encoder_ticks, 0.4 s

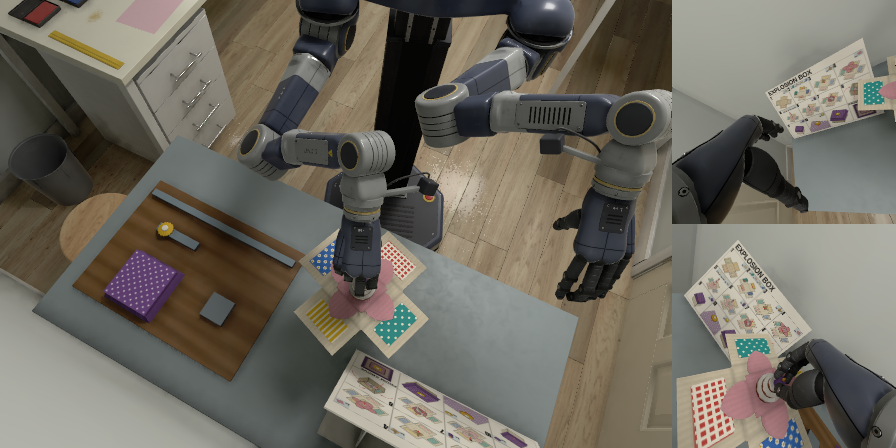R joints 15 75 -49 86 35 -99 39, 594 -70 273, 9 0 -100, 99 8 9, 3, tips 15 39 124, 24 57 125, 5 58 125, -10 43 56, -22 41 51. L joints -33 101 54 83 -68 -102 -43, 556 234 381, 0 0 -100, -100 0 0, 96, tips 15 12 123, 21 -106 124, 4 -106 125, -13 -107 122, -28 -104 102. Torso joints 546. Base. Camera 854 -92 1020, -43 -5 -90, -14 99 1
2219,2906,1495,3029,2444,927,2495,3,15,39,124,24,57,125,5,58,125,-10,43,56,-22,41,51,1673,3201,2666,2989,1275,891,1556,96,15,12,123,21,-106,124,4,-106,125,-13,-107,122,-28,-104,102,546,0,0,2048

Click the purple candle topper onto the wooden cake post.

2218,2908,1496,3042,2444,916,2503,0,17,57,117,22,48,122,5,50,121,-10,43,56,-21,41,51,1671,3204,2662,3003,1273,884,1546,96,15,12,123,21,-106,124,4,-106,125,-13,-107,122,-28,-104,102,546,-38,23,2015
